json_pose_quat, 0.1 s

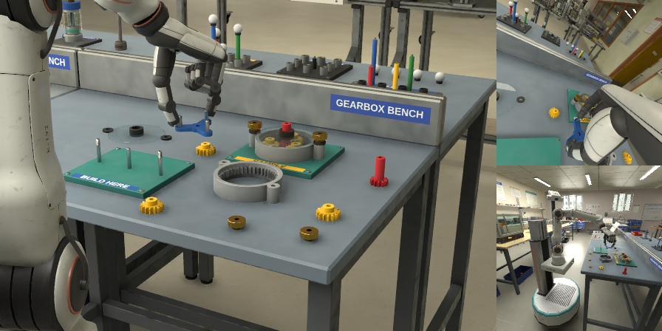R 589 176 116, 4 0 -100, 93 -36 4, 36, tips 21 28 177, 22 106 178, 9 64 89, -14 61 79, -31 60 72. Base. Camera -458 -687 536, 76 53 -36, 57 -82 0
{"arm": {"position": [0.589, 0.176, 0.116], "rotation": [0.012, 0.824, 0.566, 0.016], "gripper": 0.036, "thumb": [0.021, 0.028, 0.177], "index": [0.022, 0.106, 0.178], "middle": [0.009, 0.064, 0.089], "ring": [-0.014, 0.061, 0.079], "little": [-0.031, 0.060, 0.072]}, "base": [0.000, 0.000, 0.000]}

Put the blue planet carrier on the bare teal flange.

{"arm": {"position": [0.555, 0.216, 0.115], "rotation": [0.007, 0.830, 0.558, 0.011], "gripper": 0.021, "thumb": [0.023, 0.050, 0.172], "index": [0.024, 0.085, 0.174], "ring": [-0.014, 0.062, 0.079], "little": [-0.031, 0.059, 0.072]}}
